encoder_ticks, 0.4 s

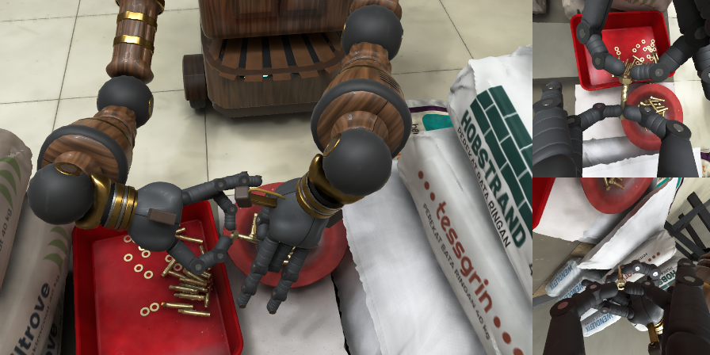R joints 52 11 67 -106 105 61, 689 -131 370, 4 88 -47, -80 31 51, 7, tips 0 -13 129, 23 85 143, 0 11 131, -23 78 145. L joints 75 -19 31 25 -104 21, 693 -95 342, -14 -47 -87, -99 11 10, 0, tips 0 11 128, 23 -88 141, 0 -6 129, -23 -88 141. Torso joints 21. Camera 1101 -125 992, -63 6 -77, 11 99 -1
2639,2173,2808,837,3241,2740,7,0,-13,129,23,85,143,0,11,131,-23,78,145,2902,1828,2400,2337,864,2283,0,0,11,128,23,-88,141,0,-6,129,-23,-88,141,21

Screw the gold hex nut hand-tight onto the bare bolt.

2639,2173,2808,837,3244,2415,16,0,-18,129,23,87,142,0,16,131,-23,82,143,2902,1827,2401,2336,863,2283,0,0,0,120,23,-87,141,0,12,116,-23,-87,141,21
